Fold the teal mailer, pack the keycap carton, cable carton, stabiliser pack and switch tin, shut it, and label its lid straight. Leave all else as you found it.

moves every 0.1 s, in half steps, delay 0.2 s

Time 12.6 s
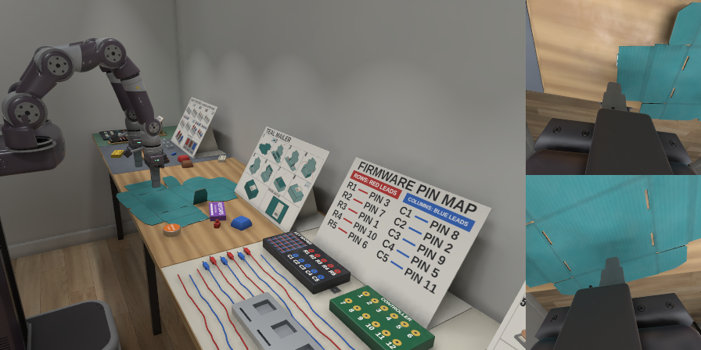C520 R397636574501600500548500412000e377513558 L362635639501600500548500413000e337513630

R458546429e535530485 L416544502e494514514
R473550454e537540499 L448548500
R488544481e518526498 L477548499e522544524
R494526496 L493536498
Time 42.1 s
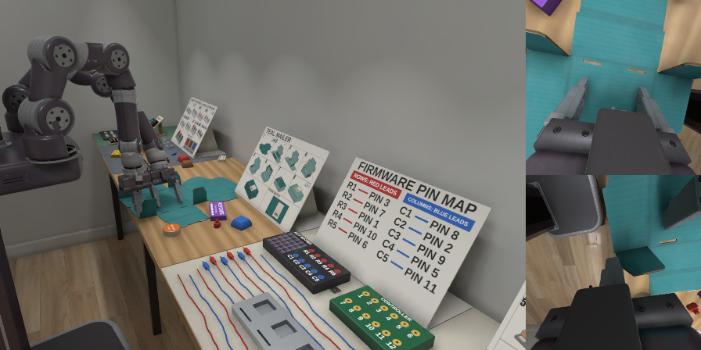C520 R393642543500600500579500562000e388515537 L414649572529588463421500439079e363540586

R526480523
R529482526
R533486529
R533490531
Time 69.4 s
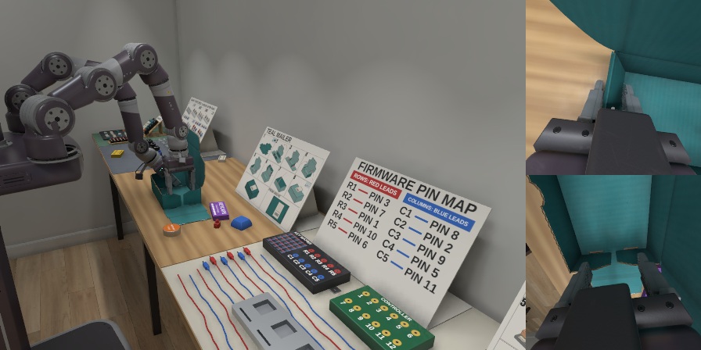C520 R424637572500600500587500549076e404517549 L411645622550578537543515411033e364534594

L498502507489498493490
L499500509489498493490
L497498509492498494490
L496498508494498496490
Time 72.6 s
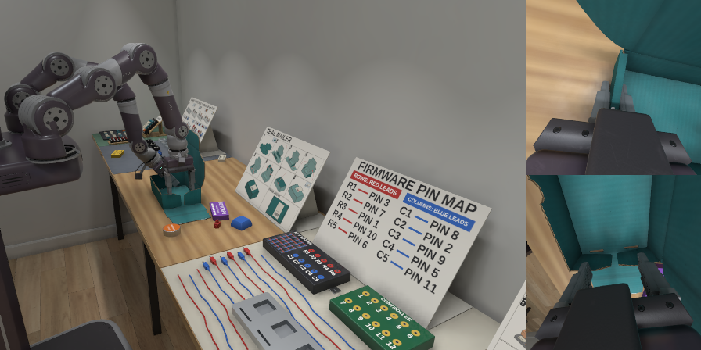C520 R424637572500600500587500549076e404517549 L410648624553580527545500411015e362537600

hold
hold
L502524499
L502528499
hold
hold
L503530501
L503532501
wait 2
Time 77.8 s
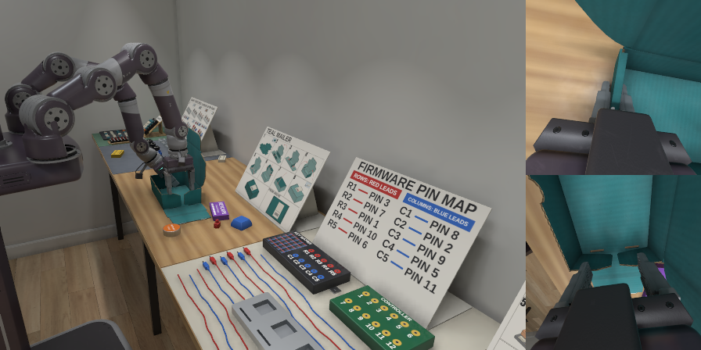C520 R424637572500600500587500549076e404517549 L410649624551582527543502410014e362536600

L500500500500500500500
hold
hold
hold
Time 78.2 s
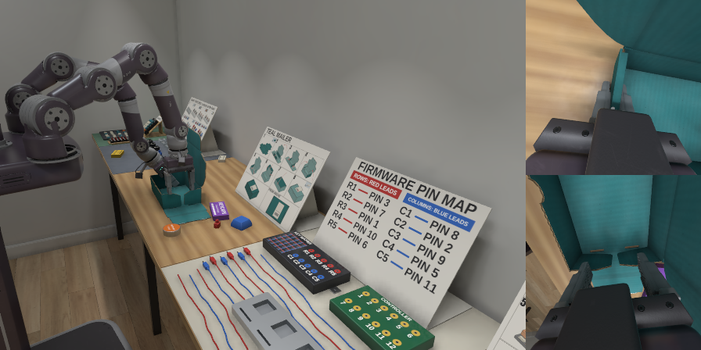C520 R424637572500600500587500549076e404517549 L410649624551582526543502410014e362536600

L501512502508498498510
L501522504513498494505
L501526502511498494500
L500528500505498496491
L499528498
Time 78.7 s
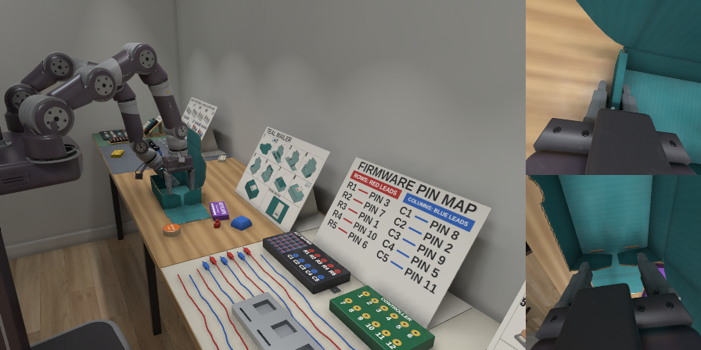C520 R424637572500600500587500549076e404517549 L410649624552580529543505410018e362537599

L499530498
hold
L500530500
hold
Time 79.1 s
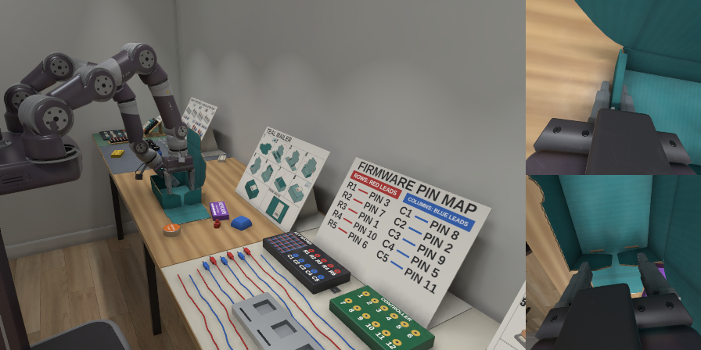C520 R424637572500600500587500549076e404517549 L410649624552580529543504410016e362537599

hold
R497500497 L500522500503498495497
R499486492500504500489 L499516498
R514472470500528500500 L499510498502498493500
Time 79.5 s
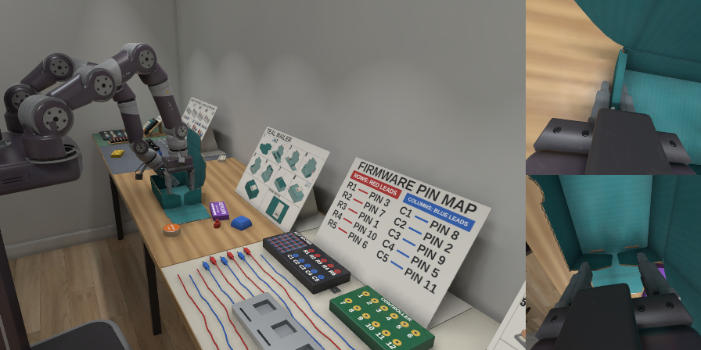C520 R424637572500600500587500549076e404517549 L410649624552581529543504410016e362537600

R527470445500554500480 L501504497
R531484433500572500500
R530502436500582500484 L500504500
R529510440500586500500
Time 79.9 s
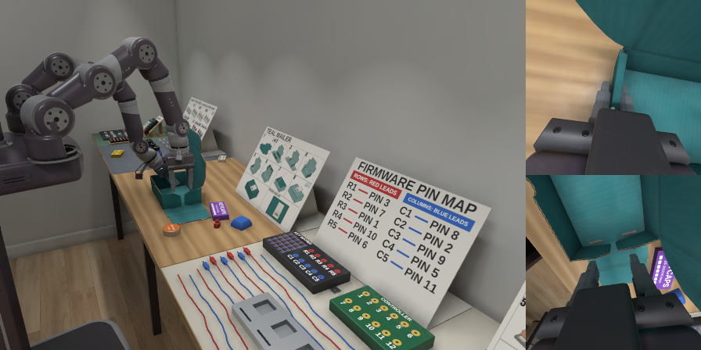C520 R428632564500600500597500523050e407511542 L410649624552581528543503410015e362536600

R527512441500586500485 L500504500503498495500
R527514441499586498500
R527516441499586498488
R525522441498586501500
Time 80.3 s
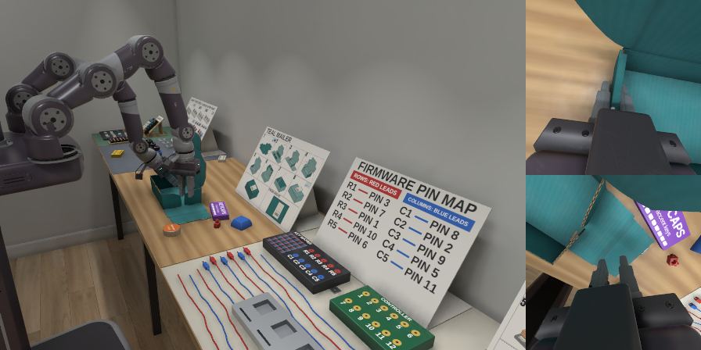C520 R434634551500600501591500459019e414512534 L410649624553580528544502410015e362536600

R525526446500582500495
R519534462500558500500
R510538478500532500500
R503524491499514498500
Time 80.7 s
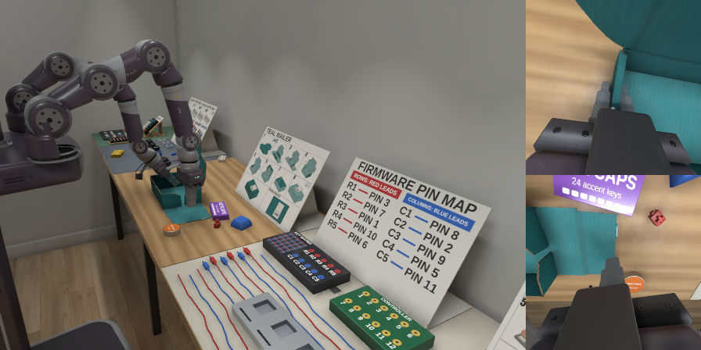C520 R440639539500600501550500414000e421517528 L410648624553580528544502410015e361536600

R499506498
hold
hold
hold
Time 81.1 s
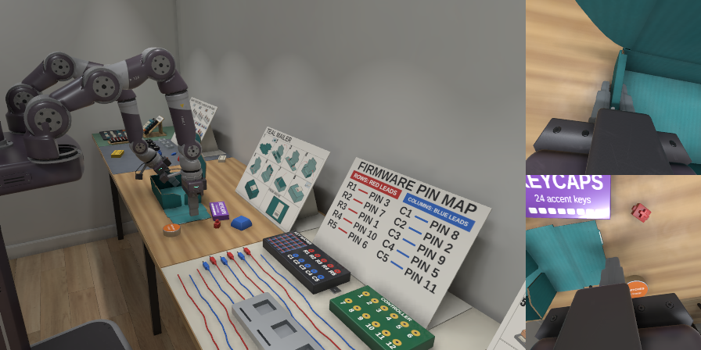C520 R441644537500600500542500409000e423520528 L410648624553580528544502410015e362536600

hold
R488506523
R478516543
R482522535
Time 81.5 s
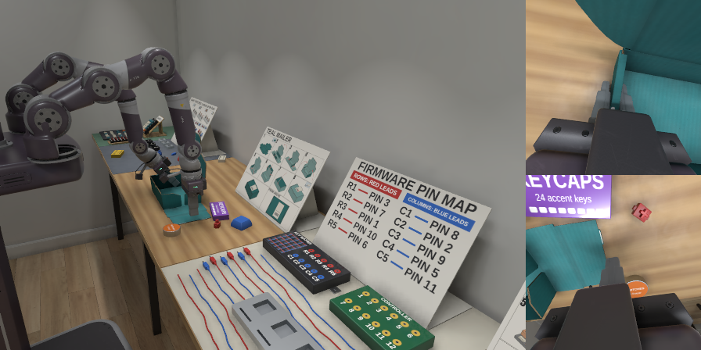C520 R440644539500600500542500409000e422520529 L410648624553580528544502410015e361536600

R491526518
R498522501
R503514491 L499506498
R507504481
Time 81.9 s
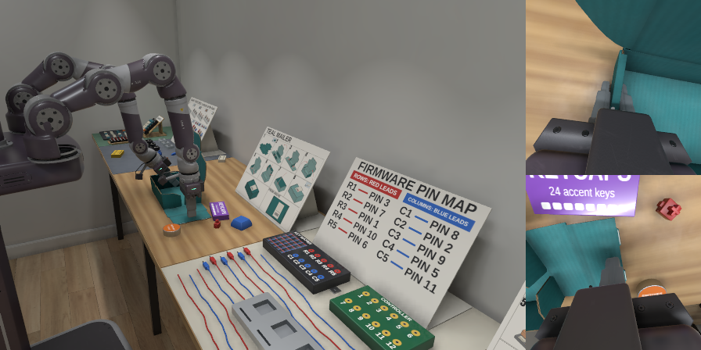C520 R438650544500600500542500409000e421525534 L410648624553580528544502410015e362536600

R509500474
R510500472
R511500475
R508498480
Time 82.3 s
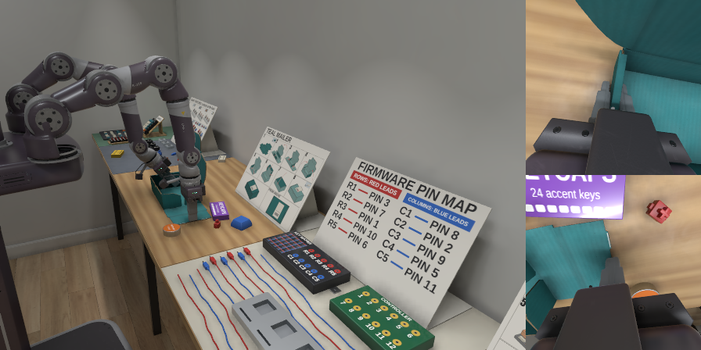C520 R440650539500600500542500409000e424526530 L410648624553580528544502410015e362536600

R506498487
R503502495
R498504501
R496506506
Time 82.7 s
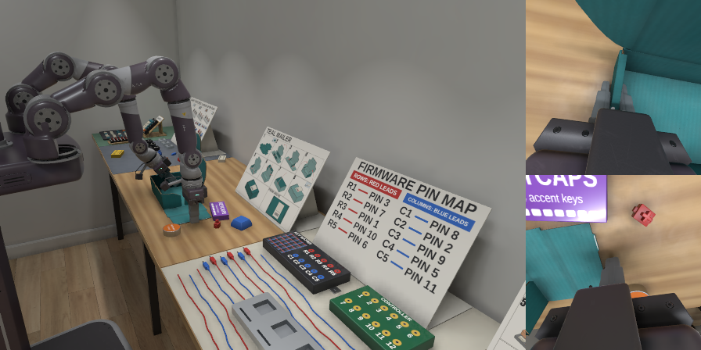C520 R442651536500600500542500409000e425526528 L410648624553580528544502410015e361536600

R496508508
R495510504
R496510501
R497506505
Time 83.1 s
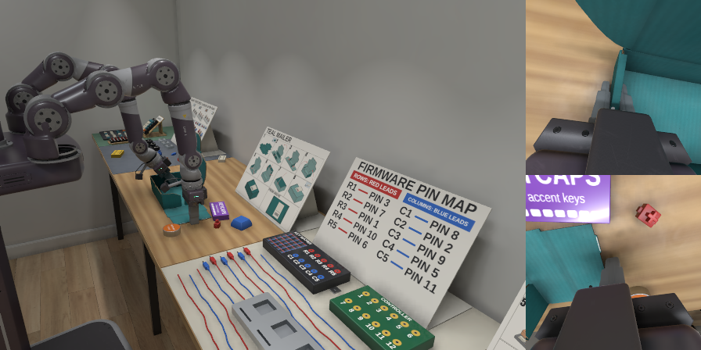C520 R441653537500600500542500409000e425528529 L410648624553580528544502410015e362536600

R495504510
R492504515
R492504515
hold
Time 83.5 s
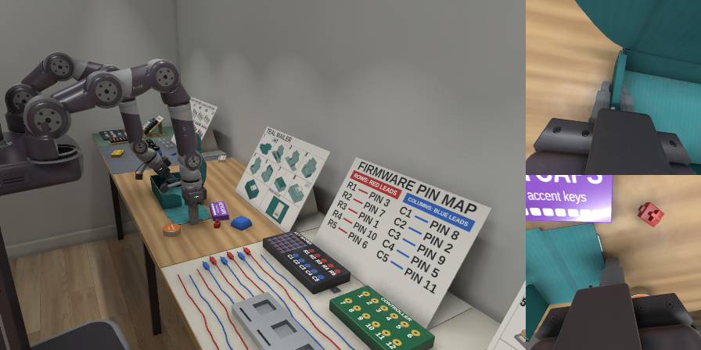C520 R440653538500600500542500409000e425528530 L410648624553580528544502410015e362536600

hold
R497502509
R499500509
R499496511
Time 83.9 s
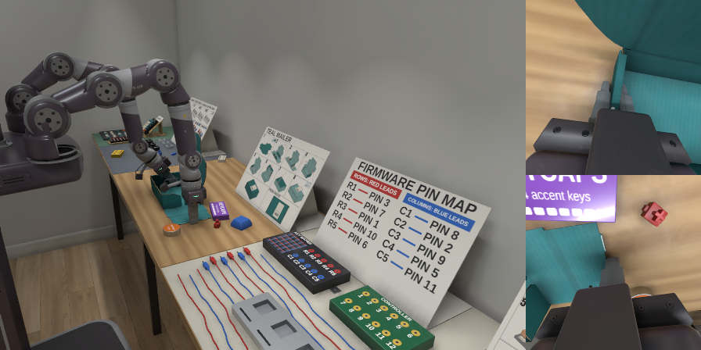C520 R440653539500600499542499409000e424528531 L410648624553580528544502410015e362536600

R497492511
R495484510
R492474509503498501500
R492462515
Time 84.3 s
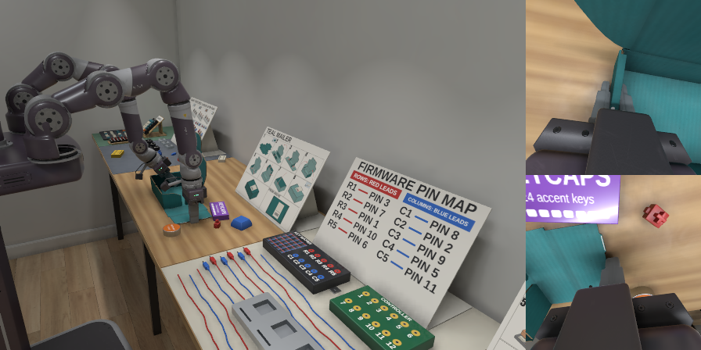C520 R441651540501600499542499409000e424527531 L410648624553580528544502410015e361536600

R490454520
R484450530
R484456530
R499480498
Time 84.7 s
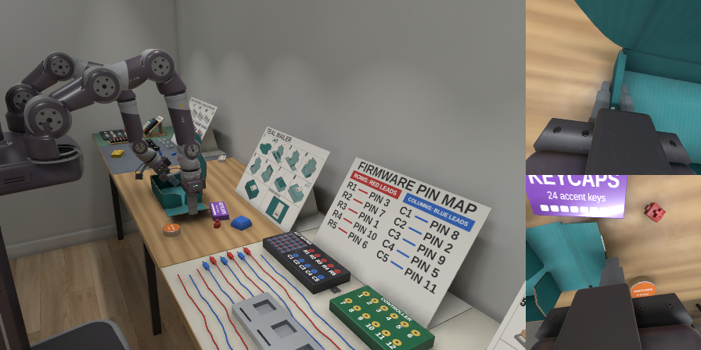C520 R439642543500600500543500410000e420519532 L410648624553580528544502410015e361536600

R516510463
R518542458
R510558474
R504550492
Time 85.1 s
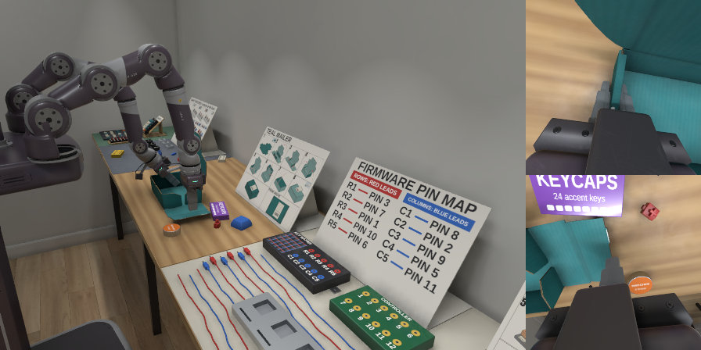C520 R441644539500600500543500410000e422520528 L410648624553580528544502410015e361536600

R497534503
R492516509
R491500511
R493482511
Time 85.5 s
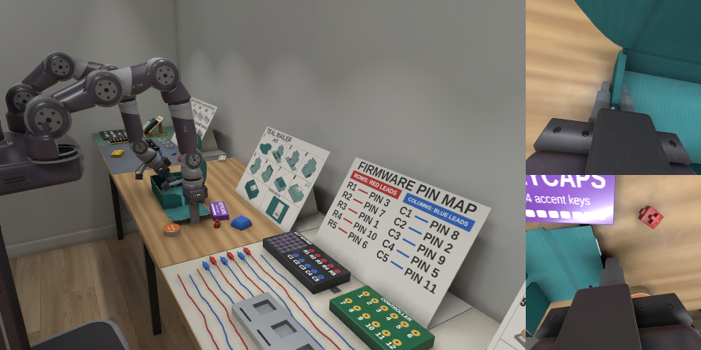C520 R441652539500600500543500410000e424527530 L410648624553580528544502410015e362536600

R494466513
R490460520505500503500
R486460528510500505500
R483464537515500508500
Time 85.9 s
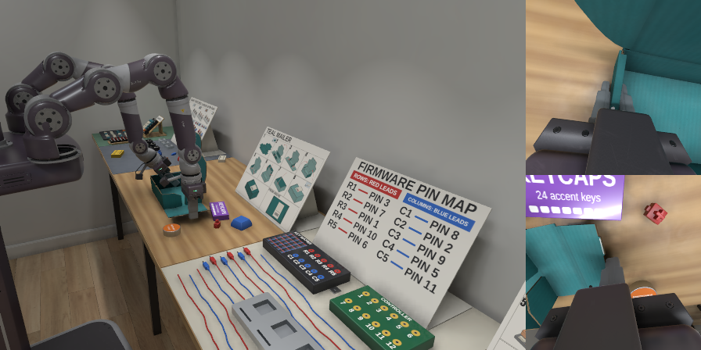C520 R439646542499600502543502410000e422522530 L410648624553580528544502410015e362536600

R479468545520500510500
R477480547525500511500
R479490547525500511500
R488496529516500505500
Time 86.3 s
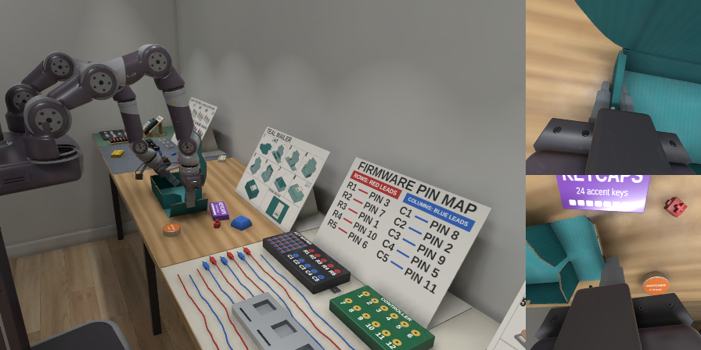C520 R435640550493599515542516411000e420518530 L410648624553580528544502410015e362536600

R497498511
hold
hold
R494512508510500505500
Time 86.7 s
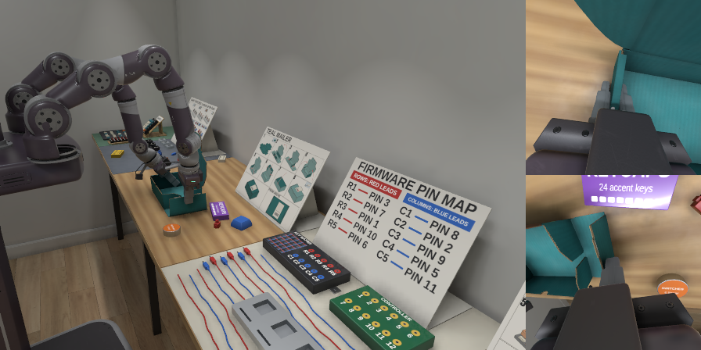C520 R434640553490597521542523412000e420518529 L410648624553580528544502410015e362536600

R492524515518500509500
R496536508
R501538497504502501500
R500530494500502500500
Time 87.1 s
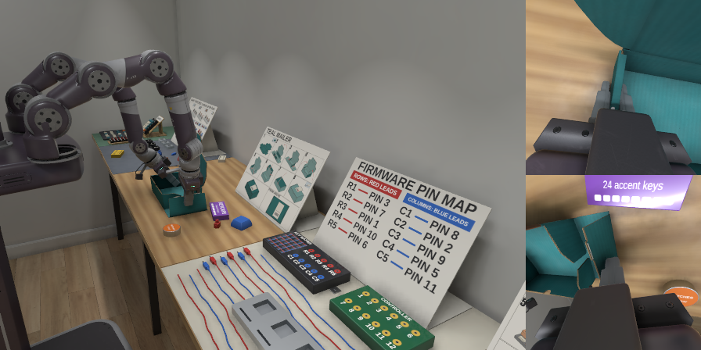C520 R433644555486595529541532414000e422524528 L410648624553580528544502410015e362536600

R499516496495500497500
R495492504488500495500
R491474511480500492500
R487464519475500489500
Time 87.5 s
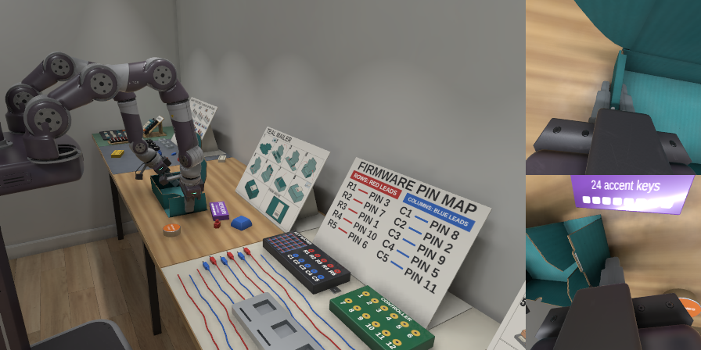C520 R434647554488596525541528413000e422526529 L410648624553580528544502410015e362536600

R486460521474500485500
R486462523481500479500
R490464526490502474512
R491464530512500465500
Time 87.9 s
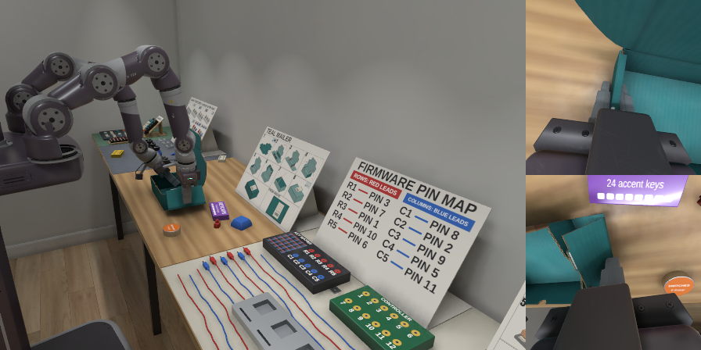C520 R431639558499600508543508410000e414516538 L410648624553580528544502410015e362536600

R491462532534496455536
R494466527544494452500
R493472525544492454517
R495488518542504466500
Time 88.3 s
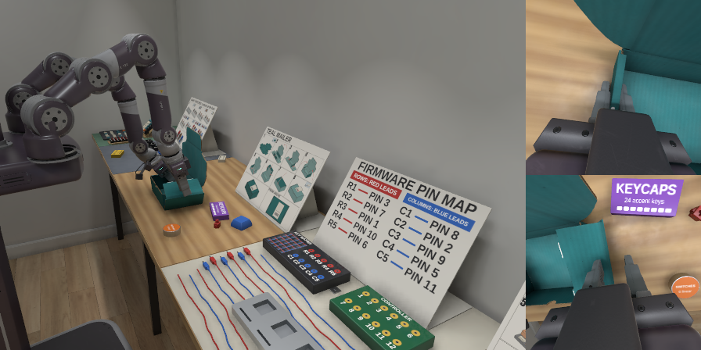C520 R430632564529592527547511412036e406510541 L410648624553580528544502410015e362536600

R499504517538520481500
R495512531543520503500
R487514552547508516508
R487518552530502514500
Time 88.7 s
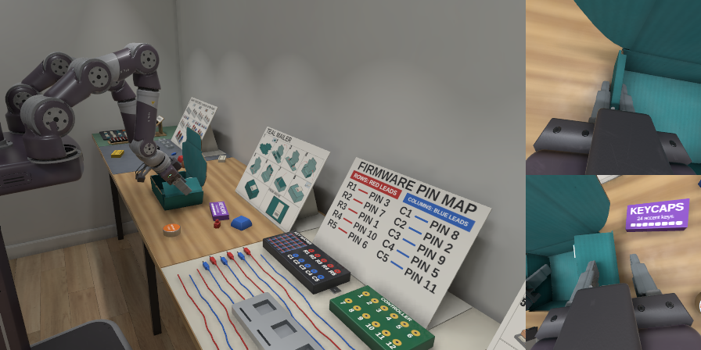C520 R429632569545575548541531414053e407520545 L410648624553580528544502410015e362536599

R492524540503500501500
R498528528485500492500
R504530518478500490491
R505530509475500489500
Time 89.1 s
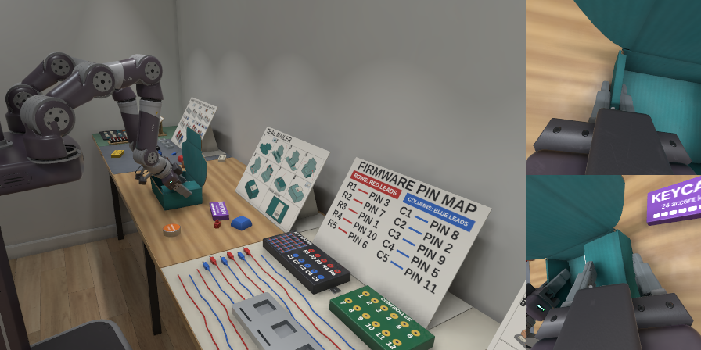C520 R428637578543573553539538416061e406526550 L410648624553580528544502410015e362536599

R507528502472500486485
R508528499468500485500
R509528503468500485495
R511522496468500485500
